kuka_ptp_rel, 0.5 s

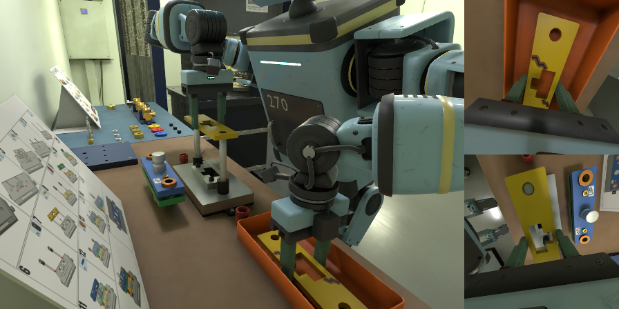R joints 127 15 -91 114 -75 87 9, 347 0 1061, 0 0 -100, 100 0 0, 56. L joints 94 80 -90 135 76 -81 -35, 325 344 897, 0 1 -100, -100 2 0, 56. Torso joints 452. Base. Camera 598 614 1226, -43 -83 -35, -89 45 1

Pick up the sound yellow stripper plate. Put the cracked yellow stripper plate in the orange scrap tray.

R: PTP_REL {A1 -1.64, A2 -0.06, A3 -1.52, A4 0.80, A5 -2.29, A6 -1.29, A7 0.60}
R: GRIP(45.7)
L: PTP_REL {A1 -0.20, A2 -0.18, A3 -0.11, A4 -0.09, A5 -0.23, A6 0.02, A7 0.53}
L: GRIP(70.7)
